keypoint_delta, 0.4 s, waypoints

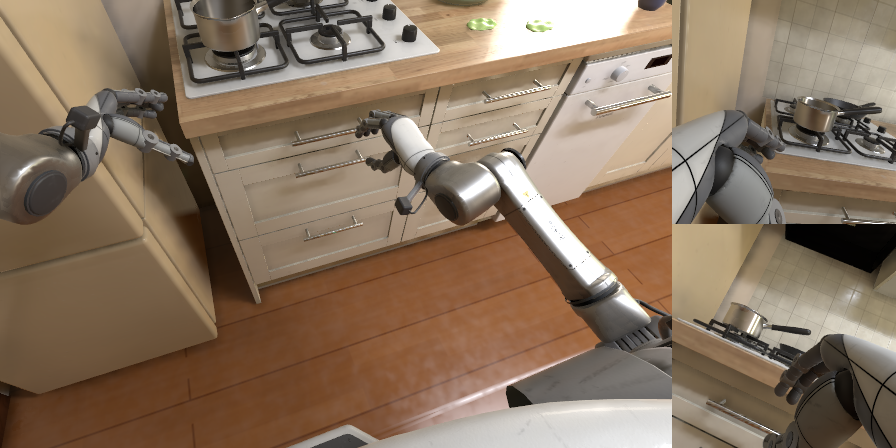R 62 484 554, -48 68 56, -23 -71 67, 40, tips 14 23 134, 25 79 135, 6 79 135, -11 79 131. L -253 358 455, 59 62 53, 54 19 -82, 104, tips 9 10 133, 25 -112 135, 7 -113 135, -11 -113 131. Camera 1358, 0 80 60, 100 0 0

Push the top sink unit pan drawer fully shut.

done
